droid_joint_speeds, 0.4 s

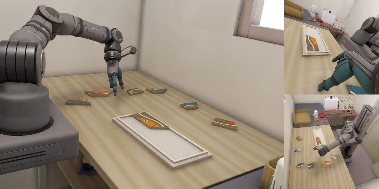R joints -68 71 -60 63 27 100 158, 442 202 71, 22 -22 -95, -72 -70 0, 51, tips 12 -4 105, 12 83 105, 5 36 62. Torso joints 520. Base. Camera -75 -749 431, 52 79 -33, 85 -52 8

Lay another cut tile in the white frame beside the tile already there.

[-0.16, 0.31, 0.08, -0.80, -0.22, 0.04, 0.02, 0.36, 0.000, 0.000, 0.000, 0.000, 0.000, 0.000, 0.000, 0.000, 0.000, 0.000, 0.000, 0.000, 0.000]
